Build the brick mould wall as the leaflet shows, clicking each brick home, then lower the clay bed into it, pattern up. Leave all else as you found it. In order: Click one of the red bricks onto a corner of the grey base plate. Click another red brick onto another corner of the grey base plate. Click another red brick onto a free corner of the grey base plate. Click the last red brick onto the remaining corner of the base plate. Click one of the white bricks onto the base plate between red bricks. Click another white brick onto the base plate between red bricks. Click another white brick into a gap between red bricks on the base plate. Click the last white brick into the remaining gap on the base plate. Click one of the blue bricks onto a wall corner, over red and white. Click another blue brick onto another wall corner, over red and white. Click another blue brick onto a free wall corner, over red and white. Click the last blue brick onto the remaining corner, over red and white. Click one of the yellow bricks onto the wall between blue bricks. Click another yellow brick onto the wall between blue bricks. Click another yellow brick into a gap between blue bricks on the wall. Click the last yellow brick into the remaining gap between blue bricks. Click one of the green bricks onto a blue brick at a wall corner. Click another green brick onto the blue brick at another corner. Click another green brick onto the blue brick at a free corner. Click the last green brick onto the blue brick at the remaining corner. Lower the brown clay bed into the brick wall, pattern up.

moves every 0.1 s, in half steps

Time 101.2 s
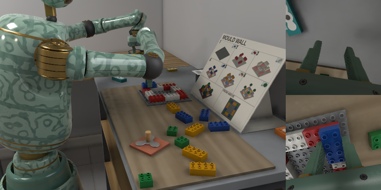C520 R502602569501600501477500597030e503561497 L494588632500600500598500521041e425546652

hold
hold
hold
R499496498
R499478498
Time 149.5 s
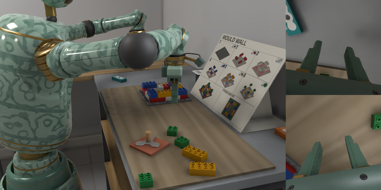C520 R524591489500600501482501402041e493533422 L494589632500600500598500521041e425546652

R511500392498536501500
R511500392498538501500
R511500392498538501500
R509502392498536501500
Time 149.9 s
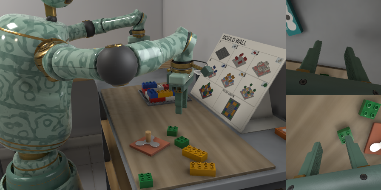C520 R527591466500600501457501410041e481538409 L494589632500600500598500521041e425546652

R509502392498534501500
R511506392498532501500
R511510394498528501500
R509518402498522501500
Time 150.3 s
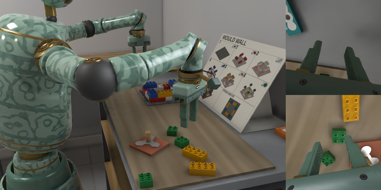C520 R530592444500600500437500422041e471544401 L494589632500600500598500521041e425546652

R507524417498518501500
R505528443498512501500
R503530466500506500500
R500520485499502498500
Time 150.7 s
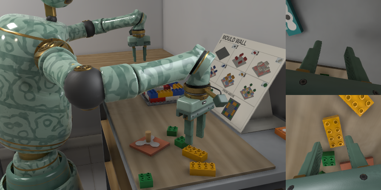C520 R532598431499600501430500428041e466546399 L494589632500600500598500521041e425546652

R499506496
hold
hold
R500514500
